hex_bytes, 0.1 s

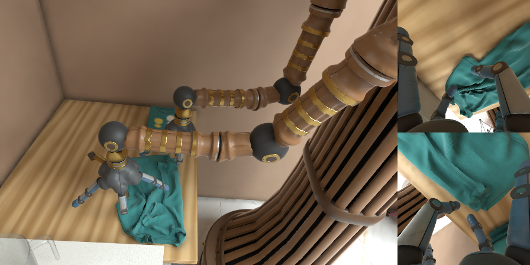R 2 758 754, -2 100 -3, -11 3 99, 30, tips 0 -25 179, 144 0 160, 0 25 179, -146 0 158. L -170 749 528, 0 100 2, -29 -2 96, 56, tips 0 37 179, 144 0 160, 0 -38 179, -146 0 157. Camera 827, 7 63 77, 99 -12 0

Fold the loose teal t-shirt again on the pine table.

8C28057DF7E67EC7DFD108007D580080080080080081C7FF8008008008007FC8148057E17CCB6C800800800800800800800800800800800800
